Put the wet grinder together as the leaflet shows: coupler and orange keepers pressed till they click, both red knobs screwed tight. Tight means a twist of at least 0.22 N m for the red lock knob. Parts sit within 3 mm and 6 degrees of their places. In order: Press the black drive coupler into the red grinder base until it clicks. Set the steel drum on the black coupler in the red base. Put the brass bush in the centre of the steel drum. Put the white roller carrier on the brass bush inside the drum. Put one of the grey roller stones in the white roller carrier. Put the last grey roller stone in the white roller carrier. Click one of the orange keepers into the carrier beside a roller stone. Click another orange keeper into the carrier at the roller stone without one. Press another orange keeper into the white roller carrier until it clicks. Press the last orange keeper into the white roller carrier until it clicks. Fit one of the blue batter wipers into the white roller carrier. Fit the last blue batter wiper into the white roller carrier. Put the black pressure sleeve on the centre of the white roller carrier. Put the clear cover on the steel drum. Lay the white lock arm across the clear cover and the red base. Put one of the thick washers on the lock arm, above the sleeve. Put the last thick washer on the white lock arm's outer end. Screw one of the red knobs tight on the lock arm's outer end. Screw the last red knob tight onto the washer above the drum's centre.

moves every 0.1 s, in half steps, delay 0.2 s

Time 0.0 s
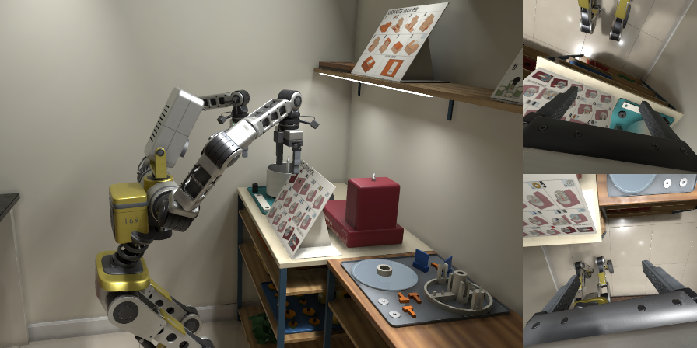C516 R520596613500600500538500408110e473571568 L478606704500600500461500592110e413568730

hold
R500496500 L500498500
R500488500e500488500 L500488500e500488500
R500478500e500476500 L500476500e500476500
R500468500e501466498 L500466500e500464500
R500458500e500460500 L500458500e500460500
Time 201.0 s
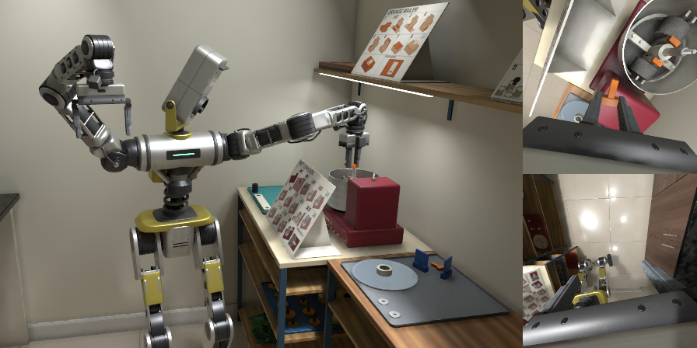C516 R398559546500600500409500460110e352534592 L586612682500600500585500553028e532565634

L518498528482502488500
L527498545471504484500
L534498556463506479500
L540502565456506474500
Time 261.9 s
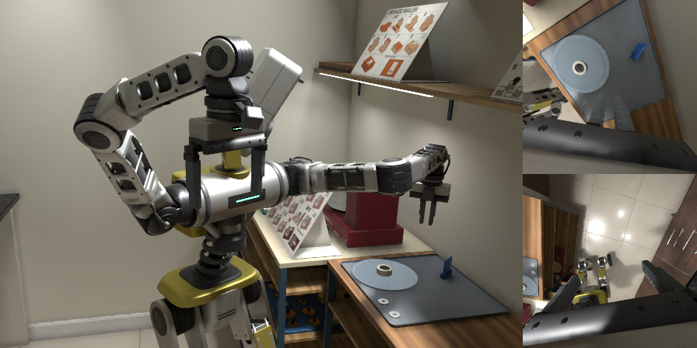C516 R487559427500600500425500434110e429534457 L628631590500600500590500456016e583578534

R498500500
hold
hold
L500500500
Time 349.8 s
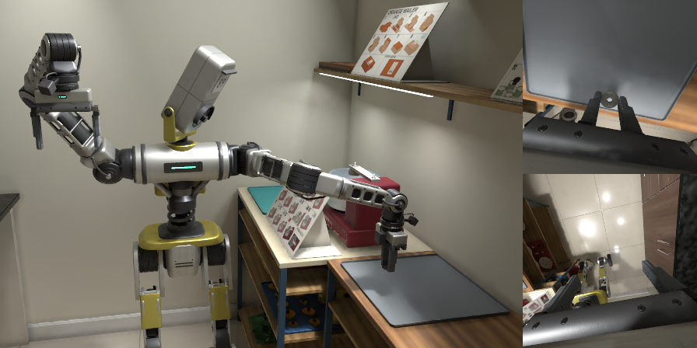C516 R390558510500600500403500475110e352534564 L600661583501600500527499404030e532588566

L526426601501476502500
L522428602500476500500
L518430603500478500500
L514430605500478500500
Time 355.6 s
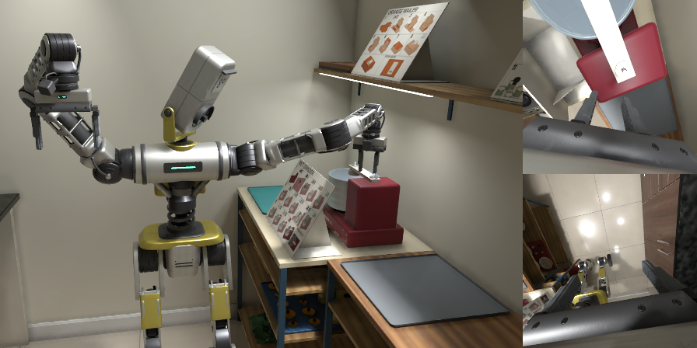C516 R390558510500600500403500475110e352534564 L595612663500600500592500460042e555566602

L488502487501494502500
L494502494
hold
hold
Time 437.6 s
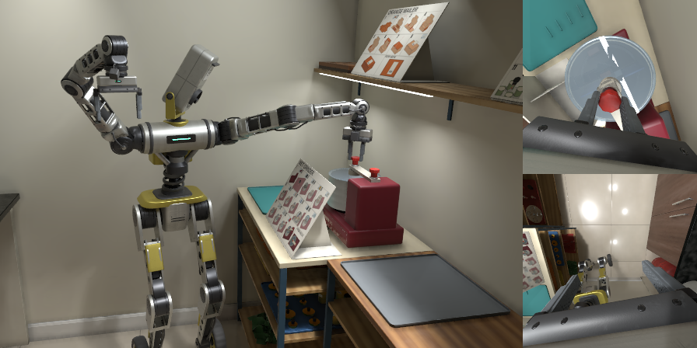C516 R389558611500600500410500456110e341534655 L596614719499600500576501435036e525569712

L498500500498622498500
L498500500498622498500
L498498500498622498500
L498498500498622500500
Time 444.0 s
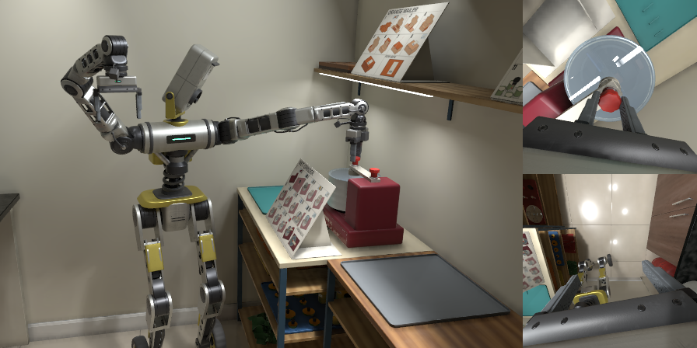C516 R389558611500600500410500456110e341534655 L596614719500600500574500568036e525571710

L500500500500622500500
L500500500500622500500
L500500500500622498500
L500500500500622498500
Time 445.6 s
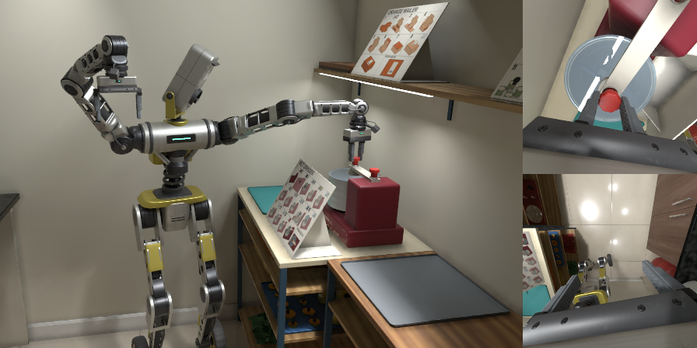C516 R389558611500600500410500456110e341534655 L596614719500600499405500469036e524564713

L500498502500622500500
L500498502500622498500
L500498500500620498500
L500498500500604498500
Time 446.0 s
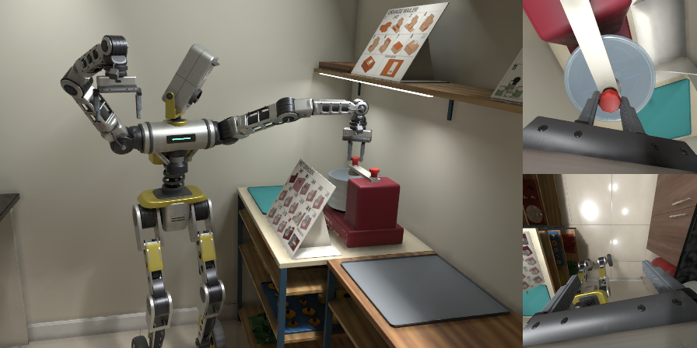C516 R389558611500600500410500456110e341534655 L596614719500600499416500554036e524562715

L500498500500584498500e497486512
L500498502500550498500
hold
hold
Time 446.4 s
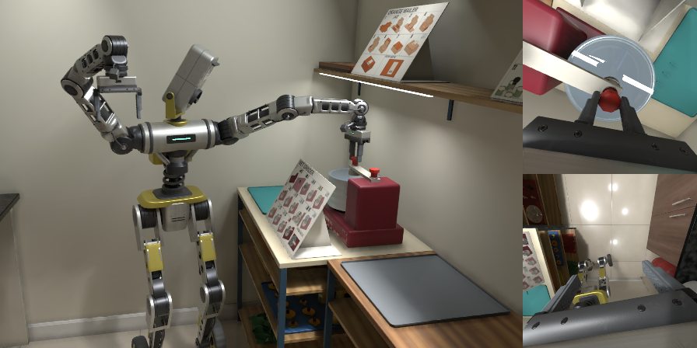C516 R389558611500600500410500456110e341534655 L596615719500600500462500593036e524560717

hold
L500498500500500500511
L500500500500494500500
L500500500498466500500
L500502500500434500500
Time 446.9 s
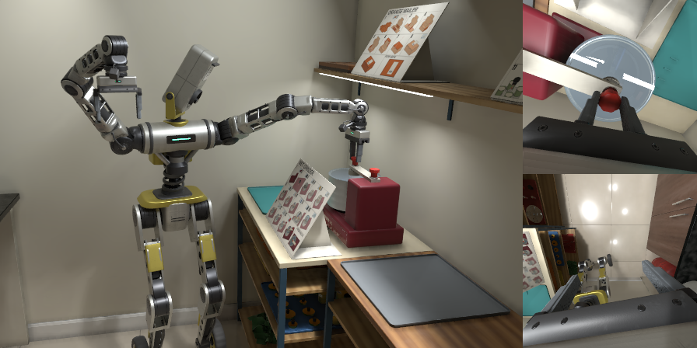C516 R389558611500600500410500456110e341534655 L596614719500600500463500593047e524560717

L500500500500406500500
L500500500500388500500
L500500500500382500500
L500500498500380500500
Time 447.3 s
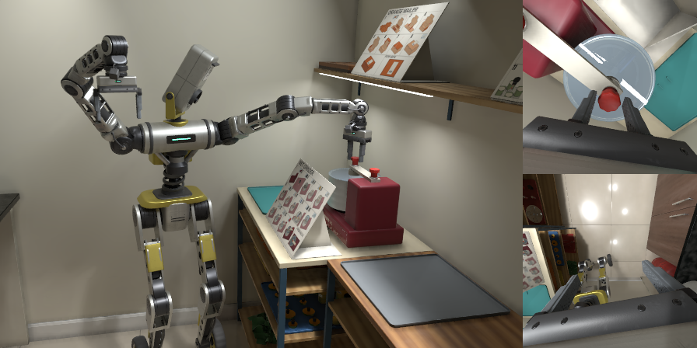C516 R389558611500600500410500456110e341534655 L596614719500600500421500561047e524562716

L500500498500378500500
L500500500500378500500
L500500502500378500500
L500500500498378500500
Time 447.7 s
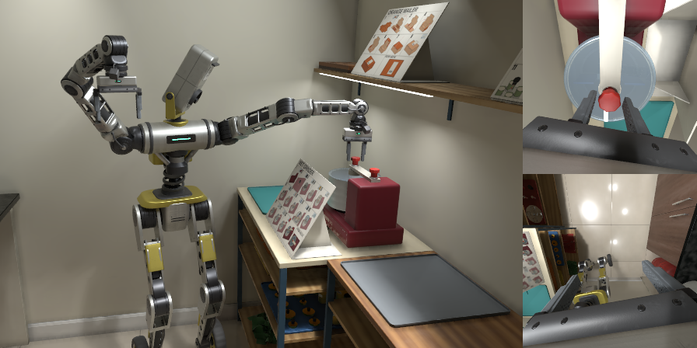C516 R389558611500600500410500456110e341534655 L596614719500600500403500477047e524564714

L500502500498378500500
L500502500500378500500
L500500500500378502500
L500500500500378502500
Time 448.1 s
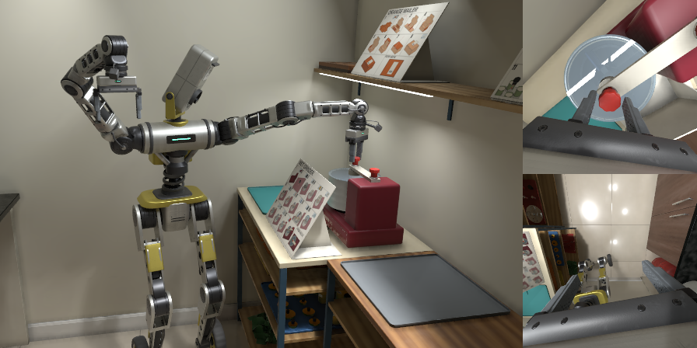C516 R389558611500600500410500456110e341534655 L596615719500600499457499410047e524566712

L500500502500378500500
L500500500500380500500
L500500500500380500500
L500500500500378500500
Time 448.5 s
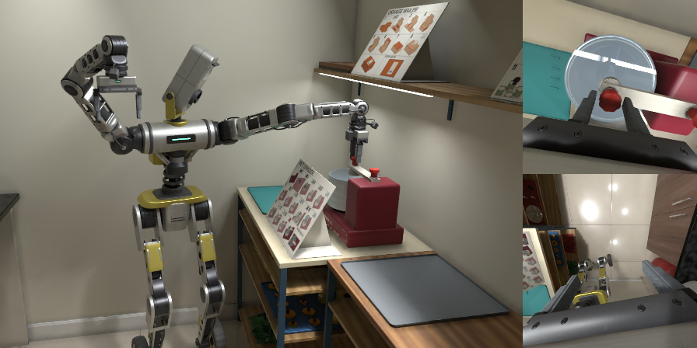C516 R389558611500600500410500456110e341534655 L596615719500600500544499410047e525568711

L500500500500378500500
L500500500498378502500
L500500500498378502500
L500500500500378500500
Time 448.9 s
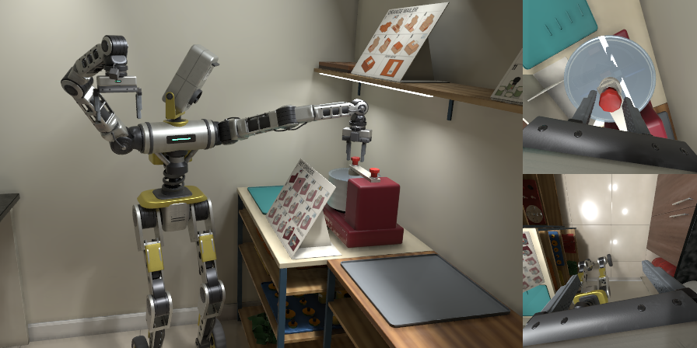C516 R389558611500600500410500456110e341534655 L596615719500600500597500477047e525570711

L500500500500378500500
L500500500500382500500
L500500500500396502500
L500500500500416500500
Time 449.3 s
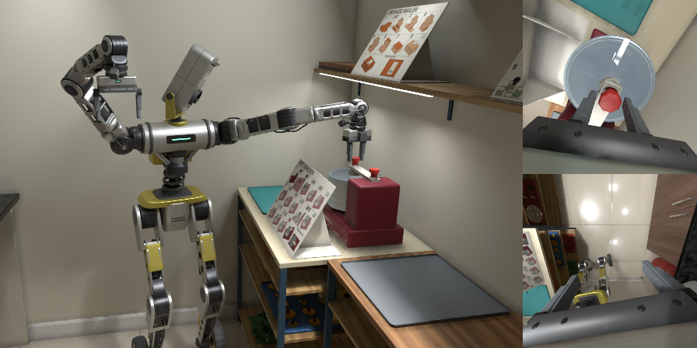C516 R389558611500600500410500456110e341534655 L596614719500600500579500562047e525571710

L500500500500452500500
hold
L500500500498498500500
hold
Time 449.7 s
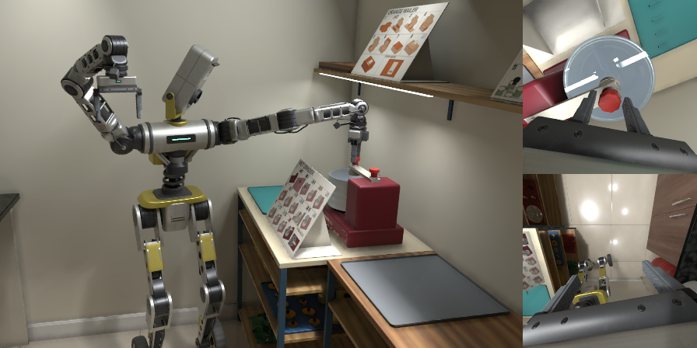C516 R389558611500600500410500456110e341534655 L596614719500600500540500592047e525572710

L500500500500500500500
L500500500500500500460
L500500500500500500460
L500500500500500500463
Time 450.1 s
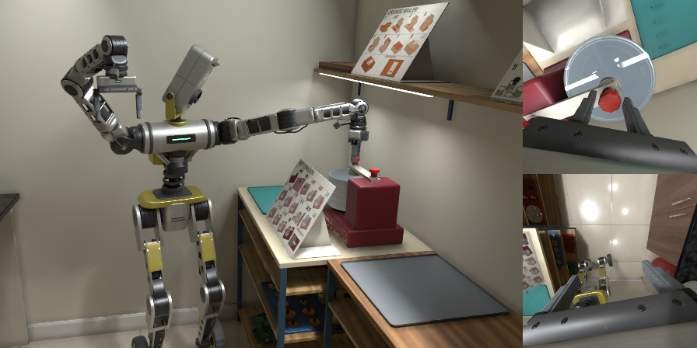C516 R389558611500600500410500456110e341534655 L596614719500600499539500592047e525572710

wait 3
L500500500500504500500
L500500500500526500500
L500500500500552500500
L500500500500576500500
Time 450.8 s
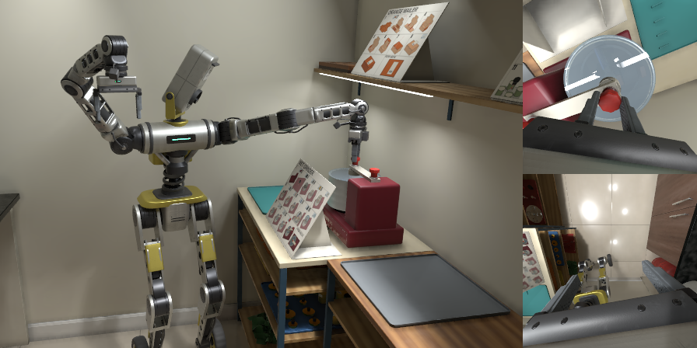C516 R389558611500600500410500456110e341534655 L596615719500600499542500591036e525572710

L500500500500590500500
L500500500500596500500
L500500500500598500500e498488504
L500500500500598498500
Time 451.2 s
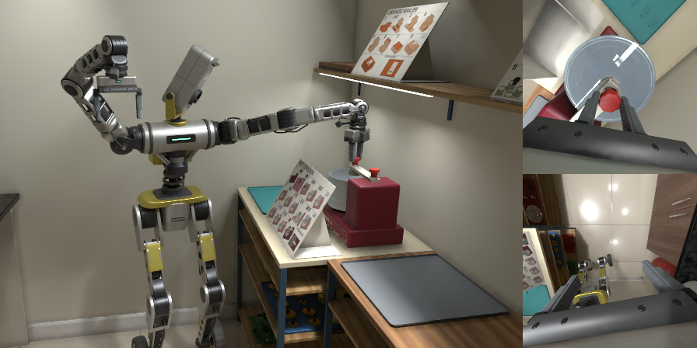C516 R389558611500600500410500456110e341534655 L596615719500600499585500553036e525571711

L500500500500598498500
L500500500500598498500
L500500500500598498500
L500500500500598498500
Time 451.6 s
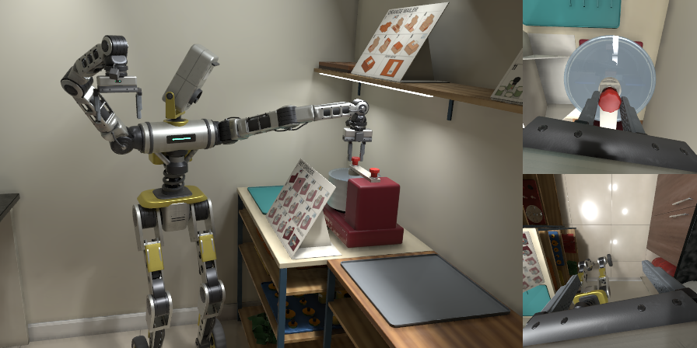C516 R389558611500600500410500456110e341534655 L596615719500600499599500484036e525569711

L500500500500598498500
L500500500500598498500
L498500500500598498500
L498500500500598498500
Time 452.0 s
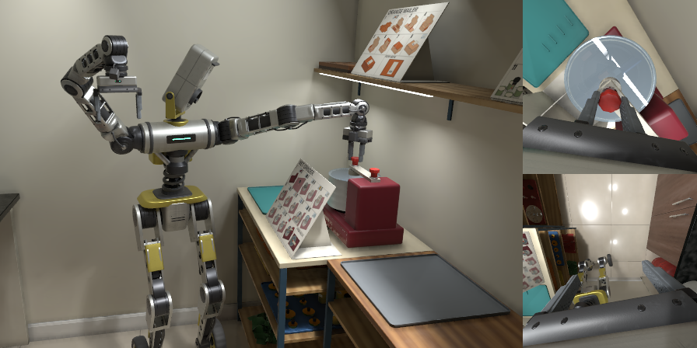C516 R389558611500600500410500456110e341534655 L596615719499600500564500423036e525568712

L498500500498598500500
L498500500498598500500
L498500500498598500500
L498500500498598500500
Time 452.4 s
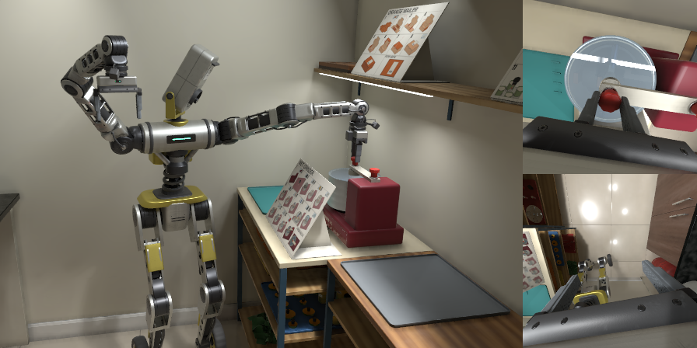C516 R389558611500600500410500456110e341534655 L596615719500600500497500400036e525567712

L498498500498596500500
L498498500500584500500
L498498500500570500500
L498498502500554500500
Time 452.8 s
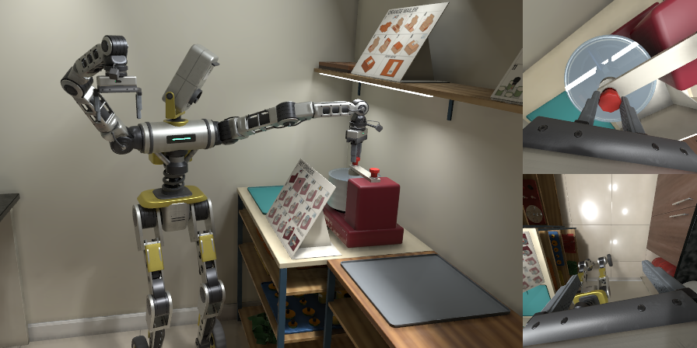C516 R389558611500600500410500456110e341534655 L596615719500600500434500425036e524566712

L498498502500542500500
L498498502500532500500
L498498502500524500500
L498498502500516500500
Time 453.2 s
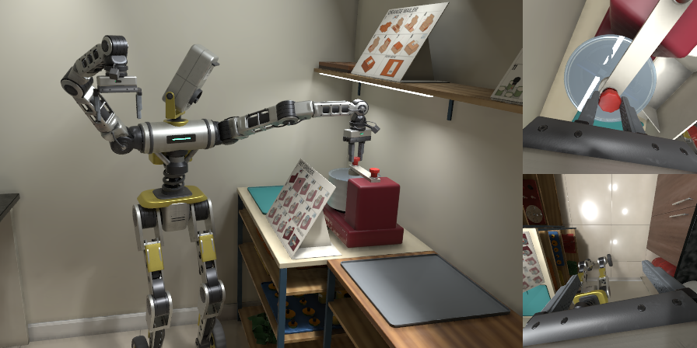C516 R389558611500600500410500456110e341534655 L596615719500600500412500453036e524565713

hold
hold
L498498502500514500500
L500498502500526500500
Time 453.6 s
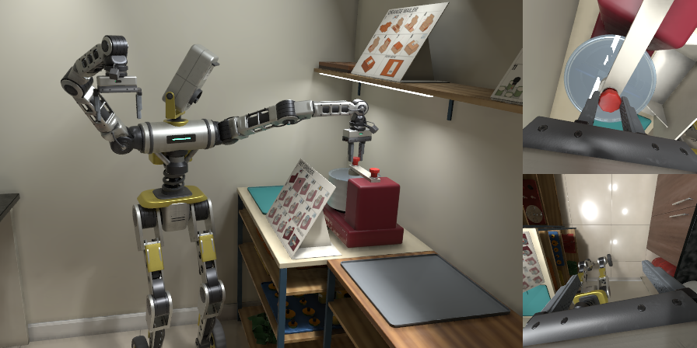C516 R389558611500600500410500456110e341534655 L596615719501600499409500459036e524565713

L500498502500530500500
L500498502500530500500
L500498502502528500500
L500498502502522500500
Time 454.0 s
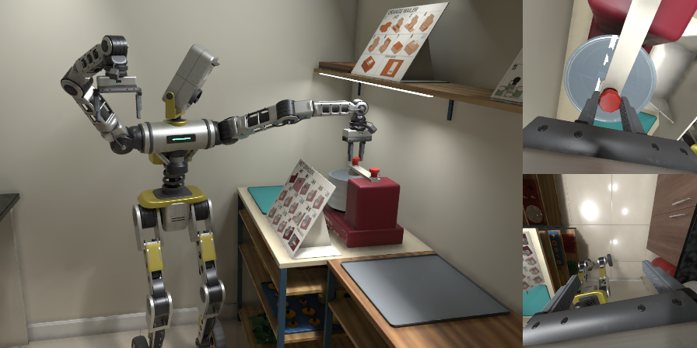C516 R389558611500600500410500456110e341534655 L596615719500600499404500472036e524564713

L500498500500518500500
L500498500500516500500
hold
hold
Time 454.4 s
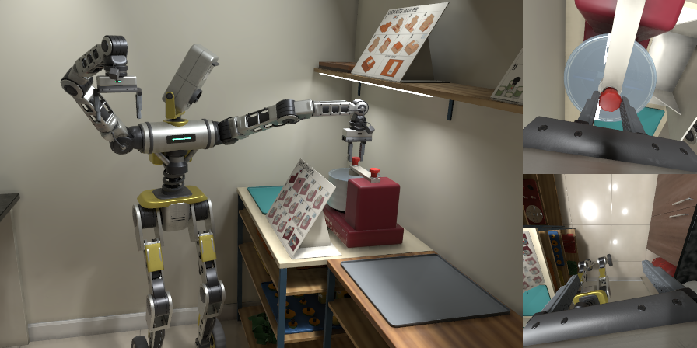C516 R389558611500600500410500456110e341534655 L596615719500600499401500484036e524564713

hold
hold
L500498498
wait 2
L500498498500504500514
hold
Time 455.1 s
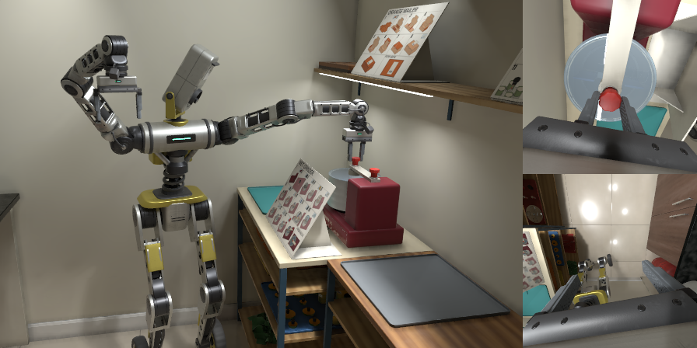C516 R389558611500600500410500456110e341534655 L596615719500600500401500486036e524564713

hold
hold
hold
hold
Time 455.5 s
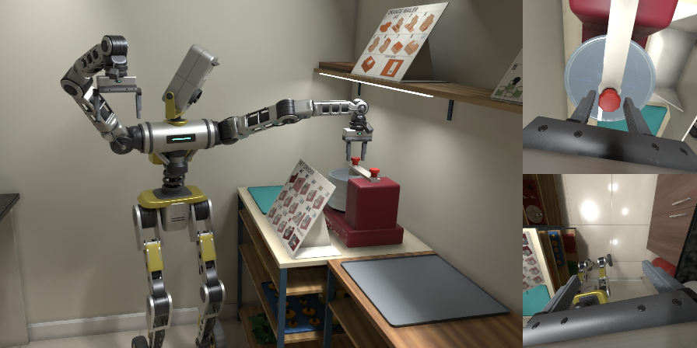C516 R389558611500600500410500456110e341534655 L596614719500600500401500488050e524564713

hold
hold
hold
L500502502
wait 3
L500480500500500500530
L494460501
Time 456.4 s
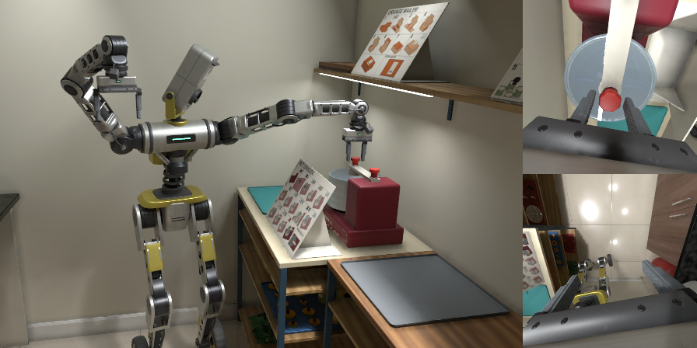C516 R389558611500600500410500456110e341534655 L596615719500600500401500488050e524564714

L472450505
L447454510e451444469
L421466514
L403480518
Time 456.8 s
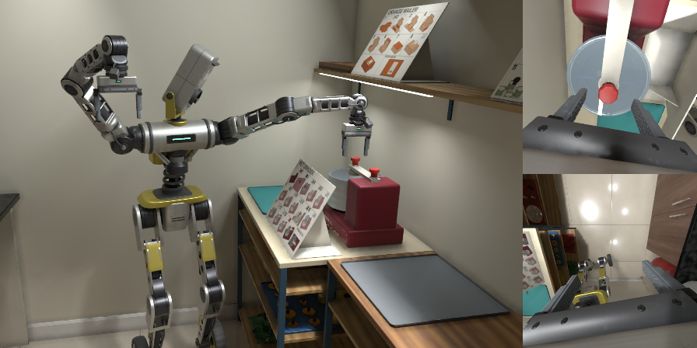C516 R389558611500600500410500456110e341534655 L593607720500600500401500487080e519557711

L405492518
L419498516
L439502512
L455502509
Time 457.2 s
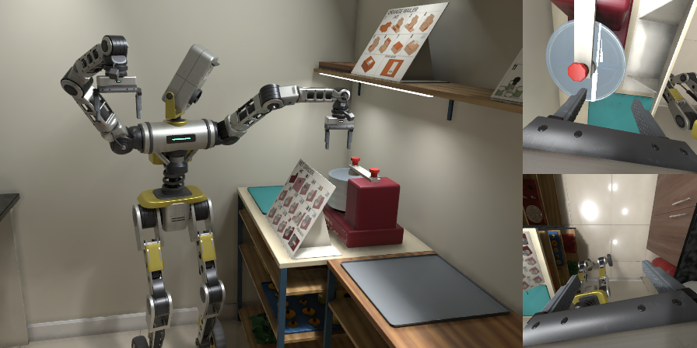C516 R388558611500600500410500456110e341534655 L574603723501600499401501487080e503547701

L470502505
L482502504
L492500503
hold
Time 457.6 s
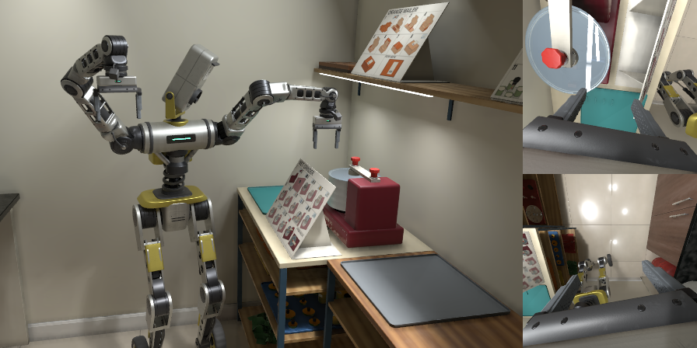C516 R389558611500600500410500456110e341534655 L565603725501600500401500488080e497545699

hold
hold
hold
hold
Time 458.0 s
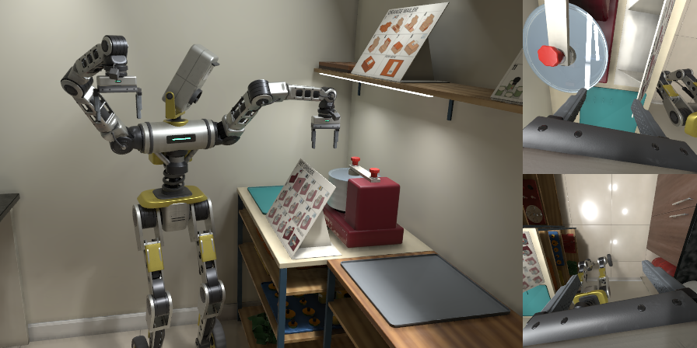C516 R389558611500600500410500456110e341534655 L564603725500600500401500488080e497545699

hold
hold
hold
hold
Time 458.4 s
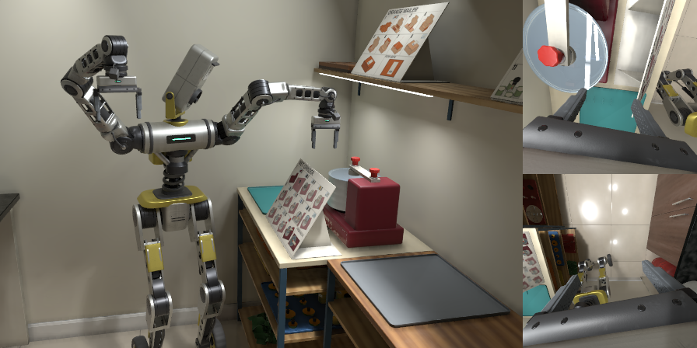C516 R389558611500600500410500456110e341534655 L564603725500600500401500488080e497545699

hold
hold
hold
hold
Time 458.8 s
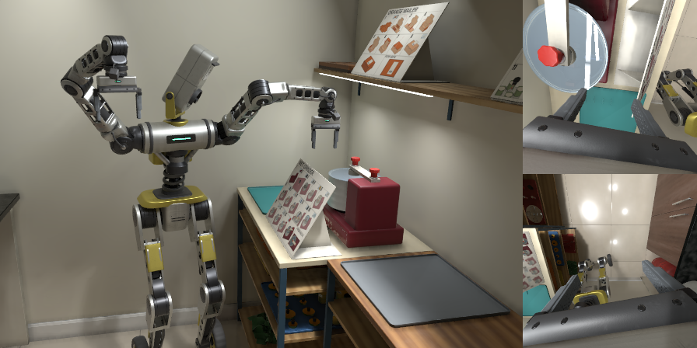C516 R389558611500600500410500456110e341534655 L564603725500600500401500488080e497545699

done
